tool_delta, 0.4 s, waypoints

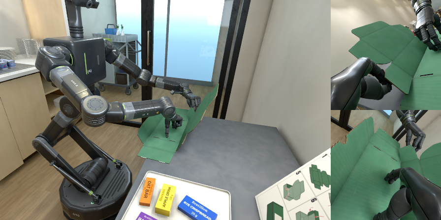R 58 541 868, 2 100 1, 46 -2 89, 84, tips 12 -4 124, 23 96 126, 6 94 125, -10 41 65, -22 39 59. L 213 512 1064, 23 77 -59, -27 64 72, 0, tips 15 -41 124, 23 -50 126, 7 -49 125, -10 -42 60, -22 -40 55. Base. Camera 557, 2 43 90, 100 -5 0

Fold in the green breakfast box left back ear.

R502498509500501500498t503503500i500499500m500502501r500500500l500500499 L560474486485498495501t500498498i500501499m500501499r500500500l500500500 B500500500
